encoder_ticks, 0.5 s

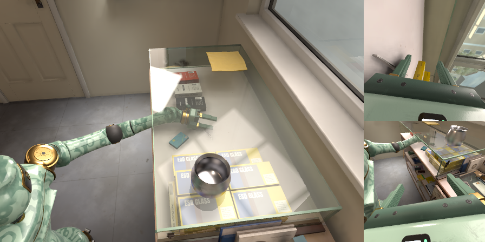R joints 53 74 33 143 -77 80 -33, 421 -203 971, 44 81 -40, 90 -35 27, 110. L joints 89 41 -29 53 102 -35 -134, 898 433 813, 96 -26 -13, 9 -17 98, 65. Torso joints 23. Camera 653 -276 1606, 9 68 -73, 99 -12 1
2655,2895,2422,3677,1173,2957,1667,110,3057,2513,1720,2650,3203,1653,527,65,23

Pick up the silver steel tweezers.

2656,2898,2419,3677,1174,2954,1668,110,2969,2617,1731,2775,3170,1693,612,66,23
